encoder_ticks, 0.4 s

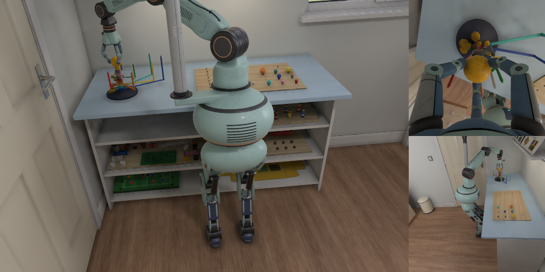R joints -51 52 55 -6 69 143, 409 511 970, 0 0 -100, -1 -100 0, 44, tips 0 -29 147, 27 15 145, -27 15 146. Torso joints 291. Base. Camera -1275 254 1536, 84 -9 -54, -14 -99 -5
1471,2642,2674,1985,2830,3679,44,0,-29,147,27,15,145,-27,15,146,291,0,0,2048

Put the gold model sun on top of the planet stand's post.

1471,2642,2675,1984,2825,3938,29,0,-6,137,2,-1,132,-1,-1,133,291,0,0,2048
